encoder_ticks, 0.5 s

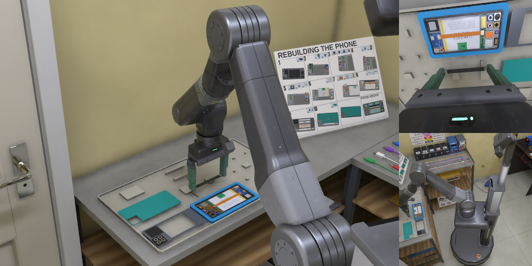R joints -8 51 81 0 48 -14, 602 8 43, 1 0 -100, -37 93 0, 103. Torso joints 503. Base. Camera -556 429 866, 83 -28 -48, -32 -95 1
1960,2624,2974,2049,2590,1889,103,503,0,0,2048

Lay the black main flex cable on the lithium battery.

1987,2591,3095,2048,2505,1863,101,503,0,0,2048
